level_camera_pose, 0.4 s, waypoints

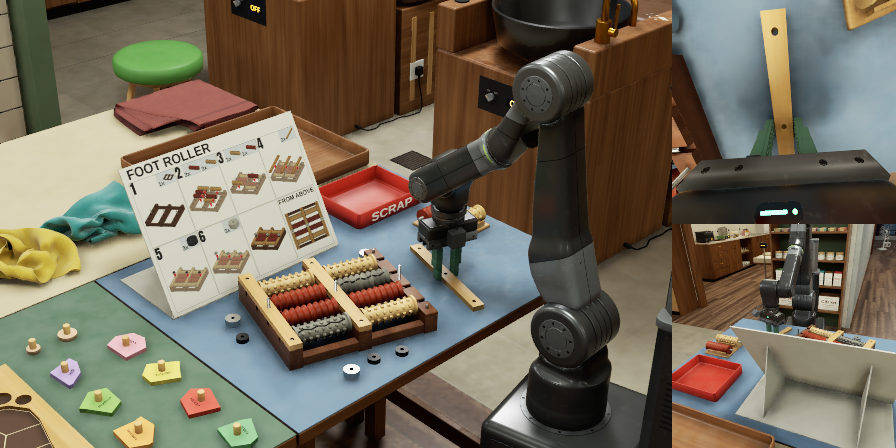R 215 1152 1884, 0 100 0, 91 0 41, 28. Base. Camera 1168, 0 48 88, 100 1 0
R554788721500600500591500541028 B500500500

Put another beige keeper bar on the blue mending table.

R554787721500600500591500541040
